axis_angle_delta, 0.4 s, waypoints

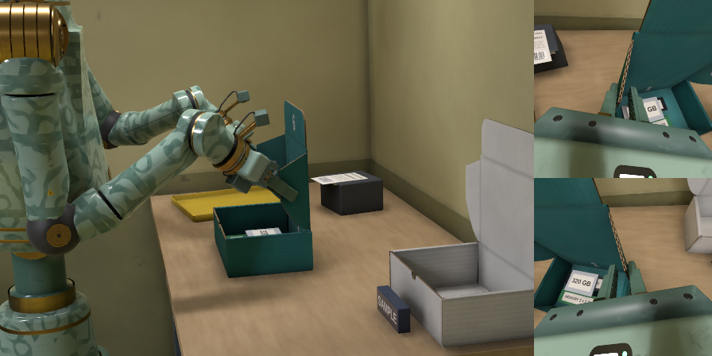R 461 -133 1005, 74 26 -62, 33 -94 1, 20. L 476 112 1005, 72 -32 -62, -41 -91 0, 20. Base. Camera 160 -1687 1377, 17 96 -21, 98 -18 -5

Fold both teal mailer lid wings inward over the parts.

right position: 0.3 0.4 0.1; rotation: 0.24 -0.31 0.92 4.7; gripper: 6.0
left position: 0.2 -0.4 0.2; rotation: -0.21 -0.26 -0.94 4.7; gripper: 6.0
base: 0.0 0.0 0.0
